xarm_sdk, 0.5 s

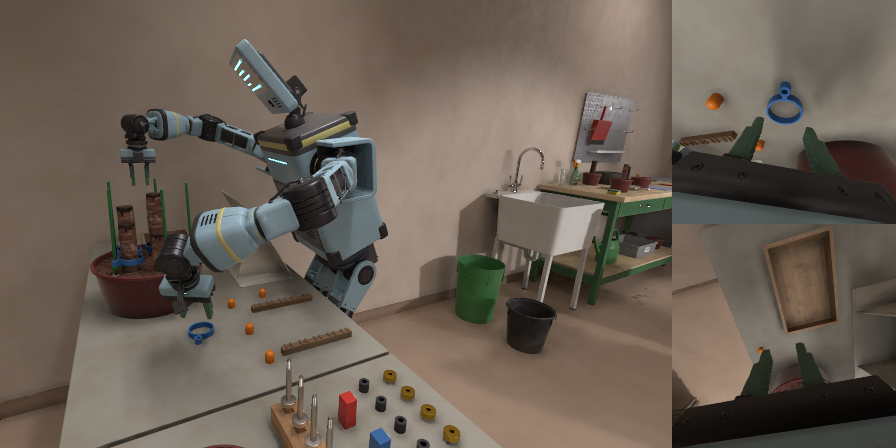R 552 -364 1071, 0 0 -100, -100 1 0, 34. L 476 283 834, -22 -38 -90, 86 -51 1, 56. Base. Camera 607 1177 1301, -49 -83 -25, -87 50 4
right.set_servo_cartesian([551.7, -364.0, 1071.5, 179.9, 0.1, -90.6])
right.set_gripper_position(261)
left.set_servo_cartesian([476.4, 283.1, 833.8, 179.6, 25.9, 59.4])
left.set_gripper_position(430)
base.move(0.0, 0.0, 0.0)

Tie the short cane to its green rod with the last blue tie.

right.set_servo_cartesian([551.9, -364.1, 1071.4, 179.9, 0.1, -90.6])
left.set_servo_cartesian([487.6, 301.2, 832.0, 179.7, 44.0, 59.4])
left.set_gripper_position(298)
base.move(-0.1, 0.0, 0.0)
